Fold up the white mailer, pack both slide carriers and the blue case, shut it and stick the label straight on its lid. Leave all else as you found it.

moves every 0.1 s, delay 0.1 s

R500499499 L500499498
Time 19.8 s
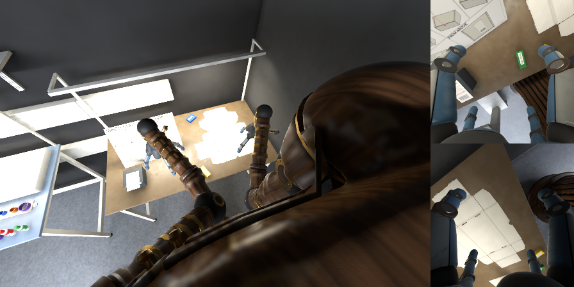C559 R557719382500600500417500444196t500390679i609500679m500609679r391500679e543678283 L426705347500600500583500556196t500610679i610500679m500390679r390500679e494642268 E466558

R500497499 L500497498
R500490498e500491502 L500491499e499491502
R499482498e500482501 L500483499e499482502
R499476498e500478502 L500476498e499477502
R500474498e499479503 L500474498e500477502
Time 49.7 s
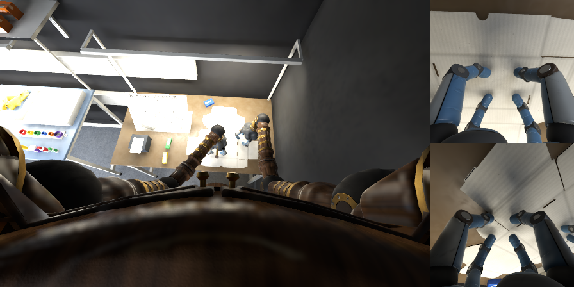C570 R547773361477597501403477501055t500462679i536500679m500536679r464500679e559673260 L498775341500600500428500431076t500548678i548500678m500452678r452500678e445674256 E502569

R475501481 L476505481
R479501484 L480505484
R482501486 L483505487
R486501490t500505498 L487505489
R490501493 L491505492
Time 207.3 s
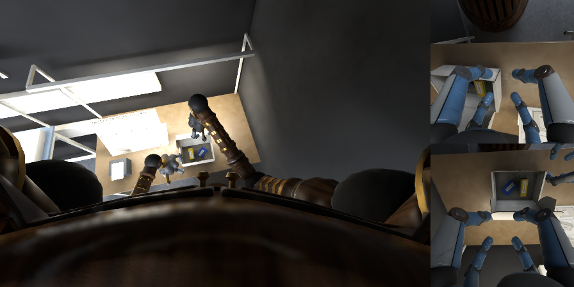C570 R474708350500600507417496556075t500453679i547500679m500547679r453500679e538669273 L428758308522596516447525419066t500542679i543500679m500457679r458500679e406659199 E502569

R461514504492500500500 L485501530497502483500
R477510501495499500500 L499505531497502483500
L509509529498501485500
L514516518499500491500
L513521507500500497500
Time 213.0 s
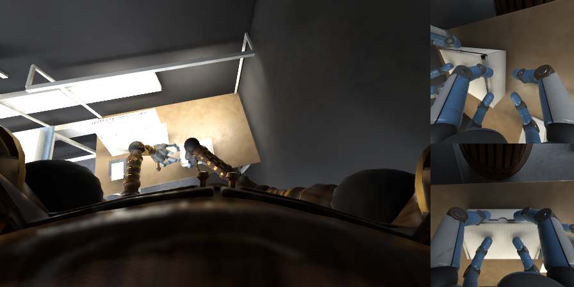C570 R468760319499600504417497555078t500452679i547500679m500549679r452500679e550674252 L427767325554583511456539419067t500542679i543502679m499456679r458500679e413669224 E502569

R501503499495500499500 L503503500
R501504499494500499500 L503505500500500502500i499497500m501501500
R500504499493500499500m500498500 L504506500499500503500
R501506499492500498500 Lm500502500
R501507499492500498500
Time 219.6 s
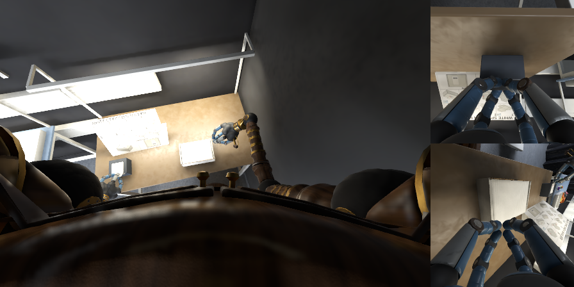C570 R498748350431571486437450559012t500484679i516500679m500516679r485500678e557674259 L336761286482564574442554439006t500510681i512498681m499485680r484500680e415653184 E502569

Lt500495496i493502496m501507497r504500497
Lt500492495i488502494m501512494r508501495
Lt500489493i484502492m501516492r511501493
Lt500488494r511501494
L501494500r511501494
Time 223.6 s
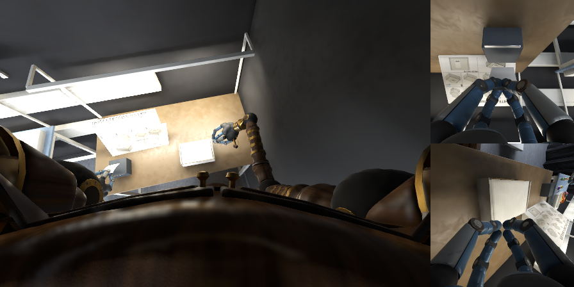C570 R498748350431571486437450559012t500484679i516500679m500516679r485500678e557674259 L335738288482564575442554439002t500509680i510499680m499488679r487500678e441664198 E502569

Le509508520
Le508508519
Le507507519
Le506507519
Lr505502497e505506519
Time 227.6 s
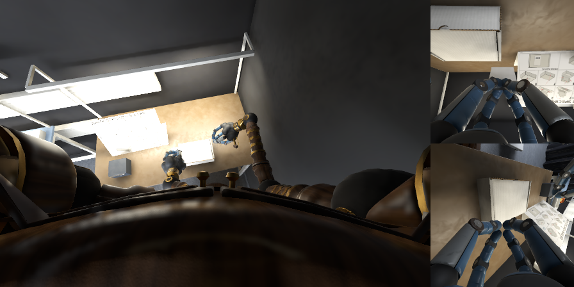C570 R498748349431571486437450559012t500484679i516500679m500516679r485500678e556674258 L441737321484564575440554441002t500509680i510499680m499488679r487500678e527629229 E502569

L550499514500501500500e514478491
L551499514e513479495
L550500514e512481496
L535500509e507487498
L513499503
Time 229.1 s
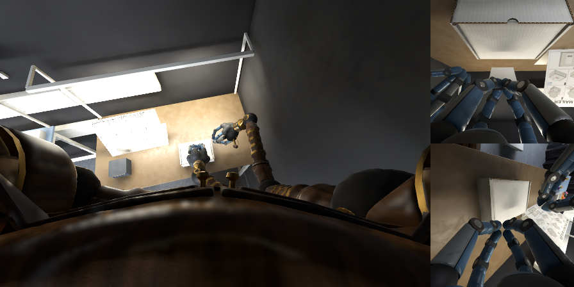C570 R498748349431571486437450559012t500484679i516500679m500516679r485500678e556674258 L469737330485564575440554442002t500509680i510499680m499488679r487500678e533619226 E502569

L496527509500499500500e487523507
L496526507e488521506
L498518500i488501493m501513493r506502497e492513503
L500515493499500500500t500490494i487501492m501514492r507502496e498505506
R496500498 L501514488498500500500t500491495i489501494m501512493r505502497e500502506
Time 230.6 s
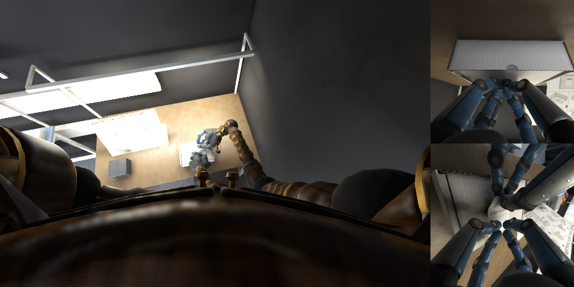C570 R469759344430570486437450559012t500484679i516500679m500516679r485500678e551673263 L470760325485571569441550436001t500509680i510499680m499489679r487500678e526630229 E502569

R497513498
R499515498r497499502
Rt500493504r494497503
R499510498t500490506 Lm501512493r506502497
Rt500488507r490494505 Lt500490495i487501493m501513493r507502497
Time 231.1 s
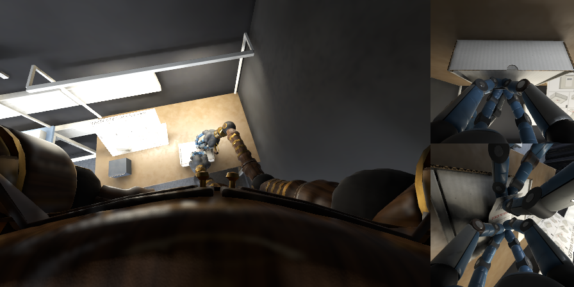C570 R468763345430570486437449559005t500492674i516500679m501517680r490505675e550673265 L469760326485571569441550436001t500509680i510499680m499489679r487500678e526631230 E502569

Rt500486508r489493506 Lt500489494i486501492m501514492r508502496
Rt500484509r488492507 Lt500490495i487501493m501513493
Rt500482510r487492507 Lt500496498i495500497m500505497r503501498
Rt500480510r485491508 Lt500501500i501500500m500499500r499500500
Rt500478510r483490508
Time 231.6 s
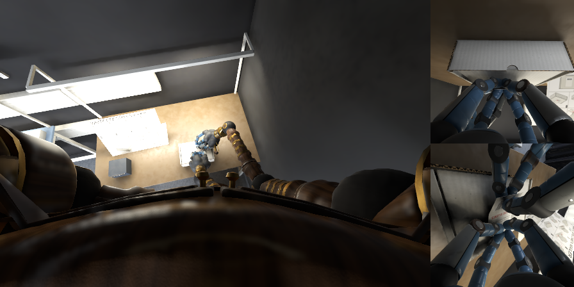C570 R468763345430570486437449558006t500492675i516500679m501517680r490504676e550673265 L470760326485571569441550436002t500510680i511499680m498488679r486500678e526631230 E502569

Rt500477511r482490508 Lt500502500i502500500m500498500r498500500
R499511497t500476511r481489508 Lt500503500i503499500m500497500r497500500
Rt500475511r480489508 Lt500505500i505500500m500495500r495500500
Rt500473511r479488509 Lt500512500i510500500m501489500r489500500
Rt500472512r478488509 Lt500516501i512500500m501490500r489500500
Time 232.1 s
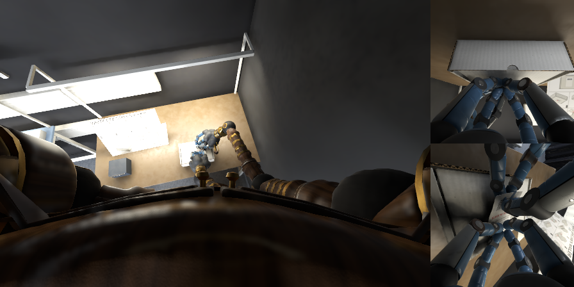C570 R468762345430570486437448558007t500490675i516500679m501517680r489503676e550673265 L470760326486571569441550437009t500512679i512500679m498484679r482500678e526631230 E502569

Rt500472512r477488509 Lt500515500m501494500r493500501
Rt500472512r476488510 Lt500514501i512497502m501498500r498500501
Rr475488510 Lt500513502i513495504r502500501
Rt500471512r474488510 Lt500512503i514494505r503500500
Rt500471511r473489510 L497498492499500500500t500504501i502497501m500502499r503500499
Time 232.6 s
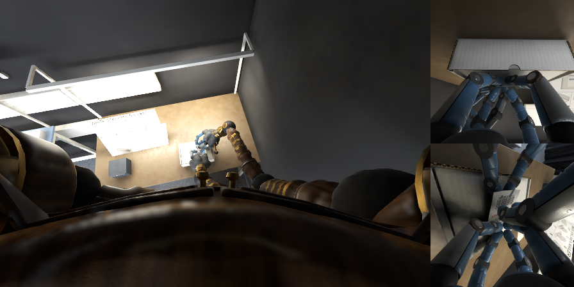C570 R468762345430570486437448559009t500488677i516500679m500516679r489500677e550673265 L470760327486570570441551437029t500525677i524501678m500477679r474500679e526631230 E502569

Rt500471511r472489510 L499498490497500500500t500496500i492500497m500507497r506500497
Rt500471511r471489510 L501499492497500500500t500490498i486500494m500511495r510500495e505493500
L501499493497500499500t500491497i488500494r509500495e503495497
Rr470489510 L500498491496500499500t500495498m500506497e504494496
R500514495499500498500t500470511r469489510 L501497489495500499500t500504503i509500504m500490504r492500504e505492496
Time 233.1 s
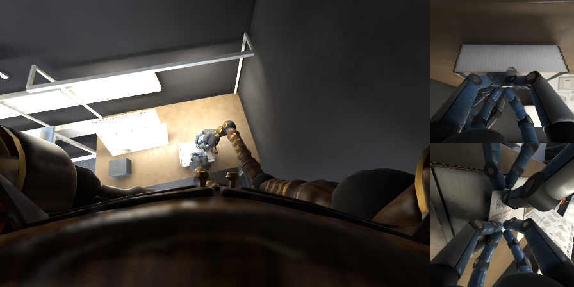C570 R468762345429570486438448558009t500487677i516500679m500516679r489500677e550673265 L470760322486574566441548435013t500519676i513500674m500487674r485500674e528628229 E502569

Rr468489510 L501498491
Rr467489511
R500515495t500471511r467489511 Li504500502
Rr466489511
hold
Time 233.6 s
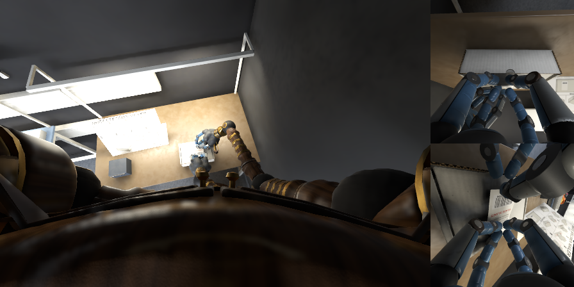C570 R468762346430570486437448559010t500487677i516500679m500516679r488499677e550672265 L471759319487576563442546433028t500523679i523500678m500476678r476500679e529627228 E502569

Rr465489511
Rr464489511
Rr463489512 L498501502
Rr462489512
hold
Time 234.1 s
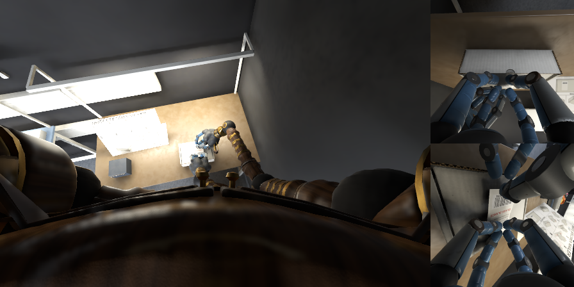C570 R468762346430570486437448559010t500487677i516500679m500516679r488499677e550673265 L471759320487576563442546433028t500523679i524500679m500476678r476500679e529627229 E502569

Rr461490512
Rr460490512
Rr459490512
Rr458490512
Rr457490512
hold
Rr456491512
Rr455491513
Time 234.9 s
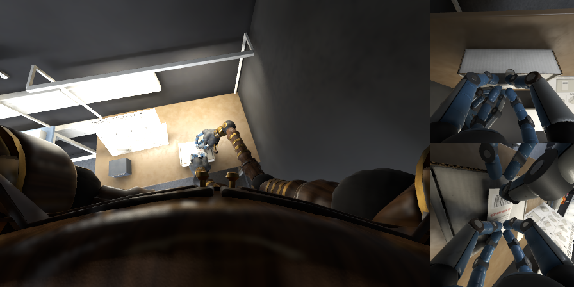C570 R468761346430570487437448559010t500487677i516500679m500516679r488499677e550673265 L471759320487576563442546433028t500523679i524500679m500476678r476500679e529627229 E502569

hold
Rr453491513
Rr453491512 L496499500499500500500t500501500i501500500
Rr452491512 L485495497497500500500
R500514496t500471510m500501500r451491512 L473491494496500499500t500502500i502500500m500498501r498500500
R500509495r450491512 L464489494495501498500e500504511
R501504495t500471510i501500500r449492512 L460488495495501499500t500503500i502500500m500497500r497500500e495509506
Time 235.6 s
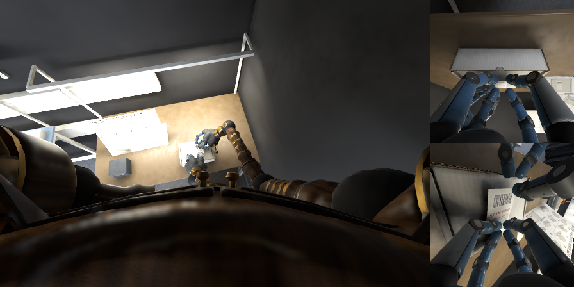C570 R468760345430570487437448558015t500482679i516500679m500516679r484499679e550673264 L461756317488580559442543431031t500525679i525500679m500475679r475500679e530626233 E502569

R501500495r452492510 L456487495494500499500t500502500e490514502
R499499497499501499500t500479506 L454487496494500499500t500503500i503500500m500497500r497500500e487517504
R494502502t500486504r464493506 L453490500494500499500e486520516
R490507507t500492502r471494505 L452493503494500499500t500502500i503500500m500497500r497500500e484522526
R492513505t500498501r475497505 L451497507494500498500e480526530
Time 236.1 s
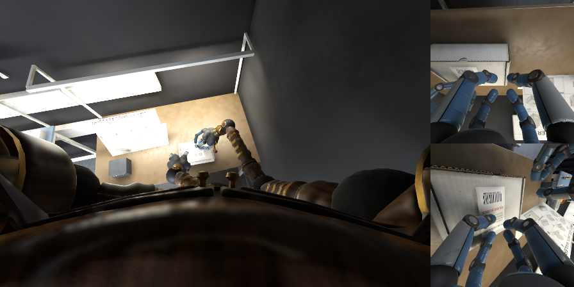C570 R466757347430571487437449559032t500466685i517500679m500517679r466497684e550673265 L437750316490586550442536427038t500529679i528500679m500471679r472500678e523636240 E502569

R495518501t500504499r480497505 L451500510494500498500t500502500i503500500m500498500r497500500e475528529
R498521498t500506499r485494504 L451501510493500499500e467533514
R498521497t500506499r488490504 L452501510493500499500t500503500i503500500m500498500r498500500e461535504
R498509496t500504499r490488504 L452501511494500498500t500502500e457534505
R498498492t500502500r493484504 L456501510494500499500e456531499
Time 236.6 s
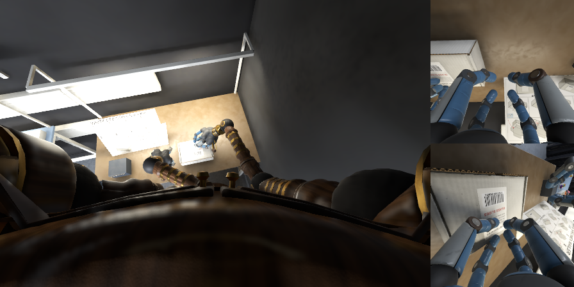C570 R465759348430571488438449559020t500477682i517500679m500517679r468510684e549672266 L411750320492591540444529423044t500532679i532500679m500469679r468500679e504653248 E502569

R501497474t500503499r496483503 L473501506e471519494
R506501459t500504498r501484501
R507508467r504483499
R504514485r504485498 L503498497
R502517496t500501499r502486498
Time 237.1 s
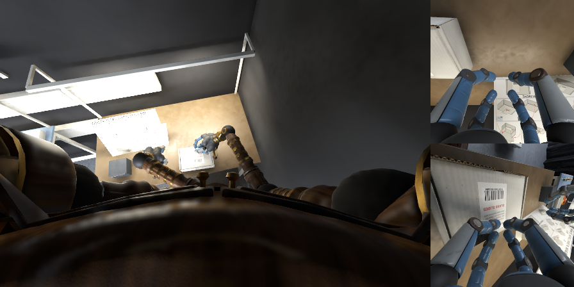C570 R467760336430571488438449559016t500482679i517500679m500517679r479500682e554674255 L405750321492593537443526422045t500532679i533500679m500468679r468500679e497658246 E502569

R501515498r498487499
R500503496
R501492490r492485502
R504490475t500496502
R507494464t500499501r495491501
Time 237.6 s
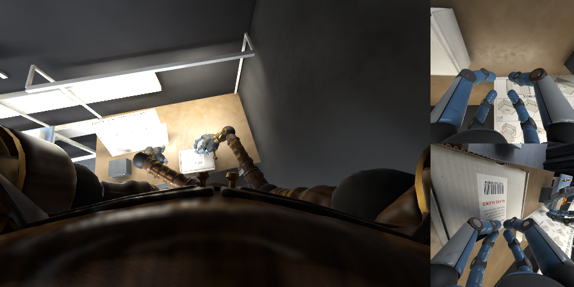C570 R468758331431571487437450559015t500483679i517500679m500517679r478489680e557674250 L405751320492593537443526422045t500532679i533500679m500468679r468500679e498658244 E502569

R506504473
R502512490r501499500
R500517499r499500501
R500516499r496500502
R500504497r492499504
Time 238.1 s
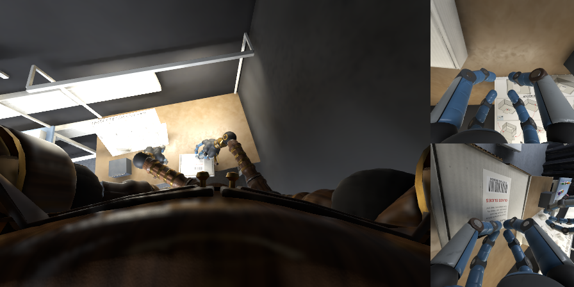C570 R469761327430571487437449559011t500487677i517500679m500517679r487493676e558675247 L404750321492593537443526422045t500532679i533500679m500468679r468500679e497658246 E502569

R502491498t500492503i503500500m500503500r487500505
R515479502t500493502r487501505
R531472506501500499500r490505503
R540476507504501496500t500498499i503500500m500503500r493503501
R541485508506501492500t500498500i503500500m500503500r496503500
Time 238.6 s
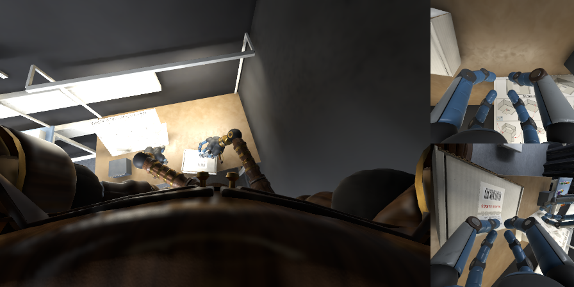C570 R481751328433573489436450559021t500479679i520500679m500520679r473496681e562675240 L405750320492593537443526422045t500532679i533500679m500468679r468500679e498658245 E502569

R537494509508502488500t500498500i503500500m500503500r498504499
R533501510509503487500t500497500i503500500m500504500r502503498
R531503509509503486500r504502498
R530503509510503486500t500497500i503500500m500503500r502500499
R530503509510503486500
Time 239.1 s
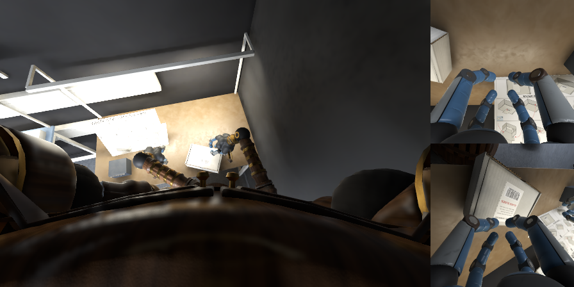C570 R499751335451587506428456554030t500475679i524500679m500525679r474500679e565674233 L405750321492593537443526422045t500532679i533500679m500468679r468500679e498658245 E502569

R531504508510503486500t500498500i503500500m500503500r499500500e510499488
R530503508510503486500t500498500m500502500
R530504508510503486500t500497500i503500500m500503500r498500500
R530504510511504486500t500498500
R530504508510504485500t500498500i503500500m500503500r497500500
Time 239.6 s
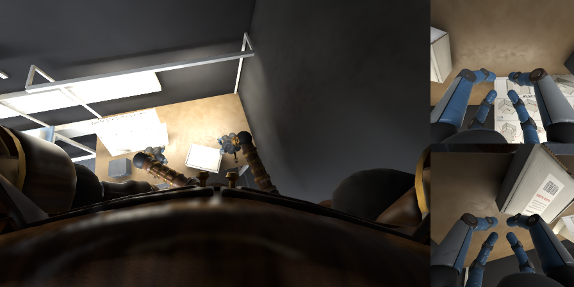C570 R516754341475594525421465551037t500472679i528500679m500528679r472500679e569673227 L405750321492593537443526422045t500532679i533500679m500468679r468500679e497658245 E502569

R530503508510504485500m500502500
R527503508510503487500
R516502504506501492500
hold
hold
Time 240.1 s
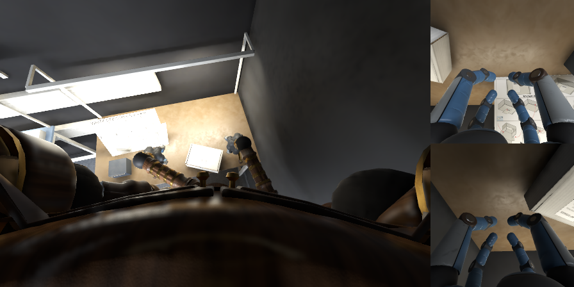C570 R528755345492593537418473550040t500471679i530500679m500530679r470500679e571672224 L405750321492593537443526422045t500532679i533500679m500468679r468500679e497658245 E502569

hold
hold
hold
R499500499 L501499498
hold
R499500499
